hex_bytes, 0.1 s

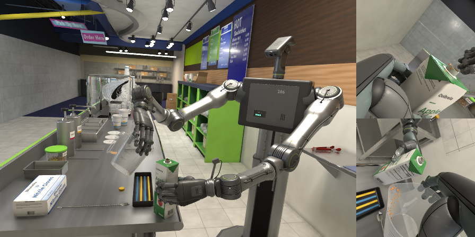R -164 311 898, -38 91 -19, 63 10 -77, 114, tips 18 -4 148, 26 133 142, 5 125 150, -14 123 145, -33 122 123. L -18 420 797, -69 24 68, 70 0 71, 61, tips 18 -17 148, 25 -95 149, 5 -96 149, -15 -96 145, -33 -106 130. Camera 559, 1 19 98, 100 -6 0

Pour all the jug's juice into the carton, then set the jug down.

8756F183682887F8C11D680F80180080080080080080080080080080080080080080080080080080080098A800800800800800800800800800800800800800800800
